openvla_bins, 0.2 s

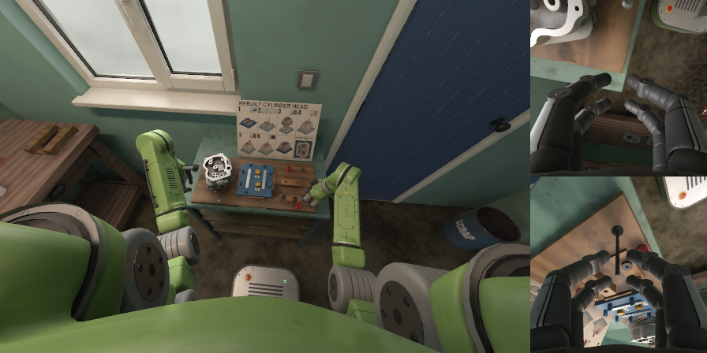R 192 90 786, -25 35 90, -58 69 -43, 18, tips 18 -17 146, 18 17 147, -18 17 147, -18 -17 147. L -333 38 738, -3 52 85, 8 85 -52, 17, tips 18 17 147, 18 -16 146, -18 -16 147, -18 16 147. Base. Head 5 58. Camera 806, 0 -53 -85

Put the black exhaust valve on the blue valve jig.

129 129 129 128 128 128 21 128 131 128 128 124 128 128 124 128 128 132 128 128 128 128 128 128 128 35 128 128 128 128 128 128 128 128 128 128 128 128 128 128 128 128 128
